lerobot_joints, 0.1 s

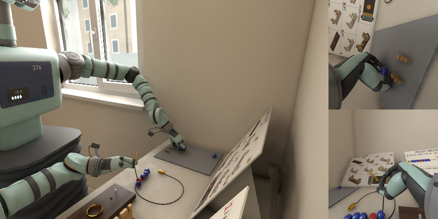R joints 22 17 -66 100 -48 -72 159, 432 43 895, 70 60 -39, 70 -48 53, 0, tips 15 31 90, 16 42 92, 6 37 53. L joints 61 66 -94 91 24 -32 60, 536 347 807, 23 35 -91, -83 55 0, 14, tips 14 -21 90, 14 -58 91, 5 -36 62. Torso joints 291. Base. Camera 658 -462 1242, -24 93 -27, 97 24 0
{"right_j1.pos": 22.2, "right_j2.pos": 17.0, "right_j3.pos": -66.5, "right_j4.pos": 99.6, "right_j5.pos": -48.2, "right_j6.pos": -72.1, "right_j7.pos": 159.3, "right_grip.pos": 0, "right_thumb_x.pos": 15.1, "right_thumb_y.pos": 31.2, "right_thumb_z.pos": 90.1, "right_index_x.pos": 16.4, "right_index_y.pos": 41.7, "right_index_z.pos": 91.5, "right_middle_x.pos": 5.8, "right_middle_y.pos": 37.2, "right_middle_z.pos": 53.1, "left_j1.pos": 61.1, "left_j2.pos": 66.4, "left_j3.pos": -93.9, "left_j4.pos": 90.8, "left_j5.pos": 24.3, "left_j6.pos": -32.2, "left_j7.pos": 60.4, "left_grip.pos": 17, "left_thumb_x.pos": 14.1, "left_thumb_y.pos": -21.0, "left_thumb_z.pos": 90.4, "left_index_x.pos": 14.1, "left_index_y.pos": -58.2, "left_index_z.pos": 91.4, "left_middle_x.pos": 5.4, "left_middle_y.pos": -36.5, "left_middle_z.pos": 62.3, "t1.pos": 291.0, "forward.pos": 0.0, "left.pos": 0.0, "turn_left.pos": 0.0}

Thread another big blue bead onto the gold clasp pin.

{"right_j1.pos": 22.2, "right_j2.pos": 17.0, "right_j3.pos": -66.5, "right_j4.pos": 99.6, "right_j5.pos": -48.2, "right_j6.pos": -72.1, "right_j7.pos": 159.3, "right_grip.pos": 0, "right_thumb_x.pos": 16.0, "right_thumb_y.pos": 41.1, "right_thumb_z.pos": 85.0, "right_index_x.pos": 18.2, "right_index_y.pos": 31.8, "right_index_z.pos": 84.4, "right_middle_x.pos": 5.8, "right_middle_y.pos": 37.2, "right_middle_z.pos": 53.0, "left_j1.pos": 61.4, "left_j2.pos": 66.7, "left_j3.pos": -93.9, "left_j4.pos": 91.2, "left_j5.pos": 24.6, "left_j6.pos": -32.3, "left_j7.pos": 60.3, "left_grip.pos": 17, "left_thumb_x.pos": 14.1, "left_thumb_y.pos": -20.7, "left_thumb_z.pos": 90.5, "left_index_x.pos": 13.6, "left_index_y.pos": -58.3, "left_index_z.pos": 91.4, "left_middle_x.pos": 5.4, "left_middle_y.pos": -36.5, "left_middle_z.pos": 62.4, "t1.pos": 291.0, "forward.pos": 0.0, "left.pos": 0.1, "turn_left.pos": 0.0}
